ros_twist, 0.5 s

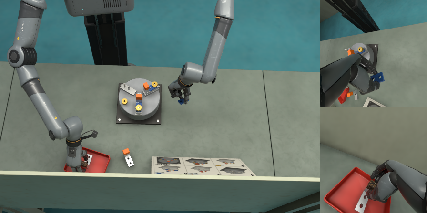R 685 -162 73, 6 18 -98, 93 -38 -1, 33, tips 17 22 124, 26 71 124, 6 72 125, -13 40 66. L 483 307 203, 49 15 -86, 68 56 48, 10, tips 16 -28 123, 25 -63 125, 6 -45 63, -14 -43 56. Camera 1108 42 1641, -38 10 -92, 15 99 5

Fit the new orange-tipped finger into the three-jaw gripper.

right_twist: {linear: {x: -0.022, y: 0.122, z: 0.116}, angular: {x: -0.22, y: 0.05, z: 0.40}}
right_gripper: {position: 0.033}
right_thumb: {thumb_x: 0.000, thumb_y: 0.000, thumb_z: 0.000}
right_index: {index_x: 0.000, index_y: 0.000, index_z: 0.000}
right_middle: {middle_x: 0.000, middle_y: 0.000, middle_z: 0.000}
right_ring: {ring_x: 0.000, ring_y: 0.000, ring_z: 0.000}
left_twist: {linear: {x: 0.001, y: 0.000, z: -0.001}, angular: {x: 0.00, y: 0.00, z: 0.00}}
left_gripper: {position: 0.000}
left_thumb: {thumb_x: 0.000, thumb_y: 0.000, thumb_z: 0.000}
left_index: {index_x: 0.000, index_y: 0.000, index_z: 0.000}
left_middle: {middle_x: 0.000, middle_y: 0.000, middle_z: 0.000}
left_ring: {ring_x: 0.000, ring_y: 0.000, ring_z: 0.000}
